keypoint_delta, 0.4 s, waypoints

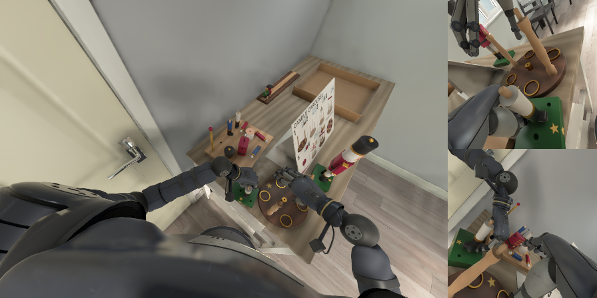R 228 541 190, -14 88 45, -58 -44 69, 96, tips 15 -12 123, 21 106 124, 4 106 125, -13 107 122, -28 104 102. L 106 651 229, 5 100 -2, -99 5 -9, 0, tips 16 -48 122, 23 -56 124, 6 -50 124, -10 -41 64, -21 -39 58. Base. Head 17 56. Camera 696, 0 83 56, 100 0 0

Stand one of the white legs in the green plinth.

R500500500 L503390511456496469503503481t499520502i501490501m501484501r500500502l500500502 B500500500
